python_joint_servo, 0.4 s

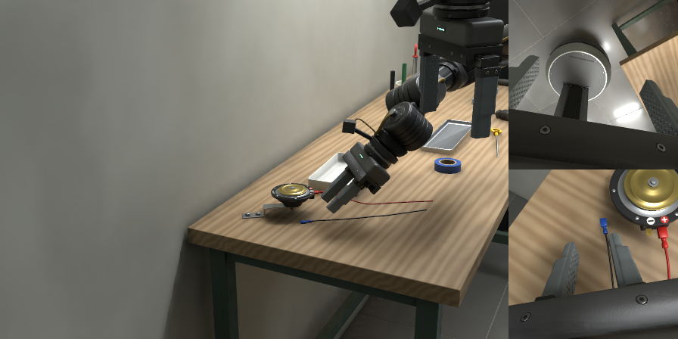R joints 15 62 -37 115 -27 -56 -93, 522 -433 53, 70 -14 -70, -9 -99 11, 34. L joints 135 -9 -132 84 -42 48 -172, 532 -5 348, 0 0 -100, 0 -100 0, 110. Torso joints 767. Camera 971 691 580, -24 -91 -35, -96 26 -3
right.servo_j([0.268, 1.086, -0.654, 2.013, -0.474, -0.969, -1.620])
right.gripper.move(0.034)
left.servo_j([2.353, -0.159, -2.312, 1.474, -0.738, 0.843, -3.009])
left.gripper.move(0.110)
torso.move(0.767)

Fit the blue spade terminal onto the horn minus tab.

right.servo_j([0.273, 1.054, -0.668, 1.887, -0.385, -0.875, -1.719])
right.gripper.move(0.015)
